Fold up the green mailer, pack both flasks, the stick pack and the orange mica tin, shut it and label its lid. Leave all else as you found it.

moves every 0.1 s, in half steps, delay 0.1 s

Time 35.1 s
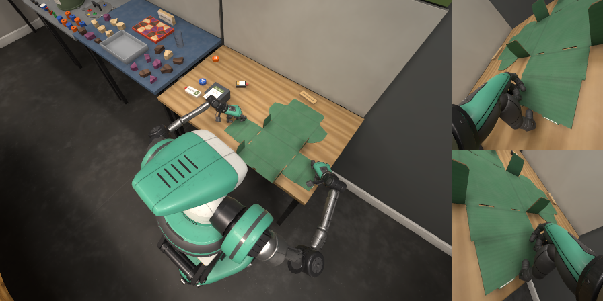C561 R603781370500599511493489599028t514517607i516575608m506544575r490541566l478539560e571745267 L506778456512599501401512493027t513483607i516425607m506456574r490460566l479461559e409741408

Rt503501500 Lt505498499
R506502494 L495500504
R520498483t502501500 L482496514t504499500
R523502480 L478500518t502499500
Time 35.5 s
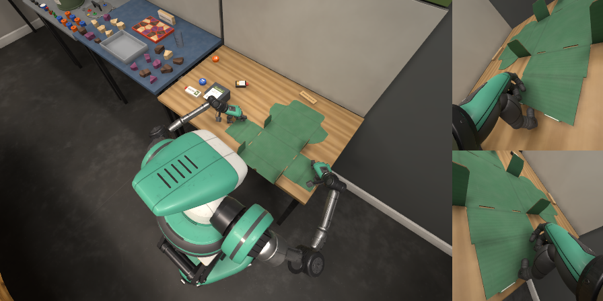C561 R604781369499599511493489599026t517518606i516575608m506544575r490541566l478539560e571745266 L506778457512599501401512493025t518481606i516425607m506456574r490460566l479461559e408741408

R513508489 L487506511t499500500
R503510497t499500500 L497510503t497500500
hold
Rt498498501 Lt496502501
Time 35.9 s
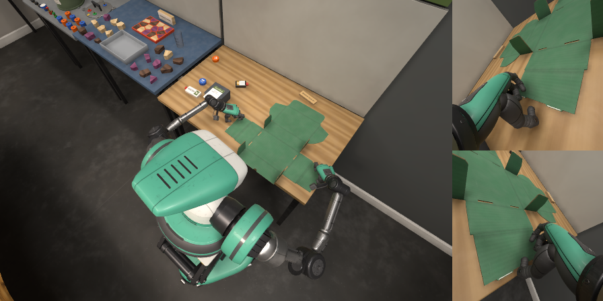C561 R606781367500599512493488599024t518520606i516575608m506544575r490541566l478539560e571745266 L503778459512599501401512492024t519480606i516425607m506456574r490460566l479461559e408741408

Rt498497501
hold
R504510499t498497501 L505508496t497502501
R506510498t498496501 L515508487
R499510504 L523508480t498502501
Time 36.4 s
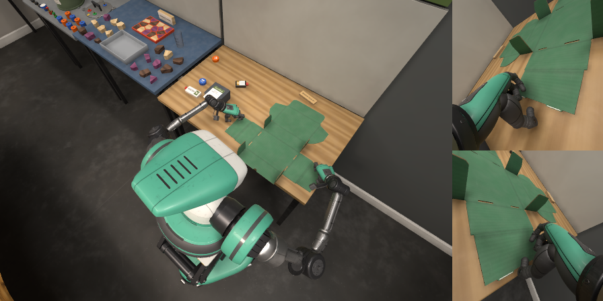C561 R606781367500599511493489599024t517520606i516575608m506544575r490541566l478539560e572744266 L504778458512599501401512492026t515481606i516425607m506456574r490460566l479461559e408741408

R486510515t498496501 L532508475
R482508516 L527506479t502501500
R487506511t501499500 L515502487
R494504506 Lt505499500
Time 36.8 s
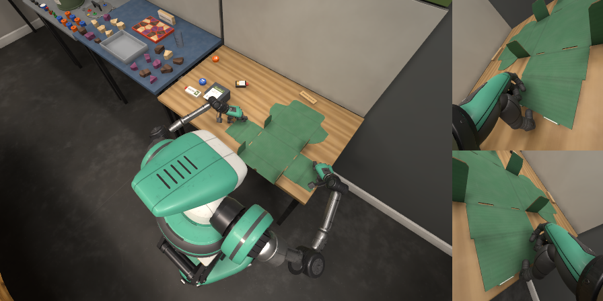C561 R605781369500599511493489599028t513517607i516575608m506544575r490541566l478539560e571745267 L508778455511599502401511492028t511483607i516425607m506456574r490460566l479461559e409742408

Rt503500500 L506502494
Rt504500500 Lt505498500
Rt504501500 Lt506498500
L505502496
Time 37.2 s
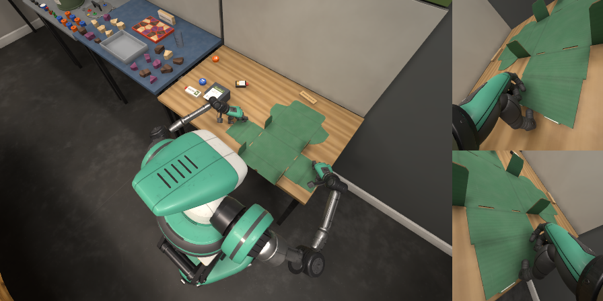C561 R604781369500599511493489599028t515517607i516575608m506544575r490541566l478539560e571745267 L508778454512599501401512493027t514483607i516425607m506456574r490460566l479461559e409742408

R505502496t503501500 L499500503
R518500484 L484498514t504498499
R524500477 L477500518
R518506484 L482506514t499500500
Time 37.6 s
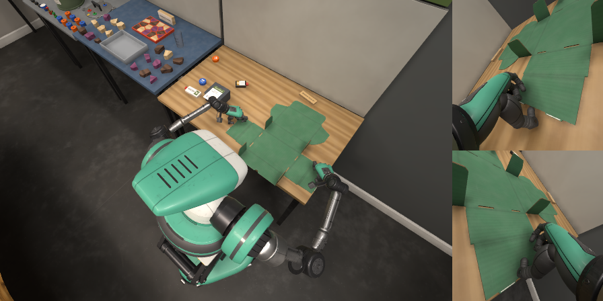C561 R607781367499599511493489599026t518518606i516575608m506544575r490541566l478539560e572744266 L506778456512599501401512493025t519481606i516425607m506456574r490460566l479461559e408741408

R506510494t499500500 L493508504t497501500
R502510499 L499508503
Rt497499500 Lt497502501
hold
